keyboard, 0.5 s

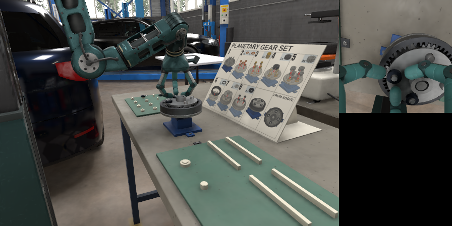R 13 222 817, 0 100 0, 5 0 -100, 33, tips 0 -25 136, 21 12 136, -22 12 137. Base. Camera 318, -2 32 95, 100 5 0

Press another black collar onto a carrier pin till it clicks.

> a15 r19 w34
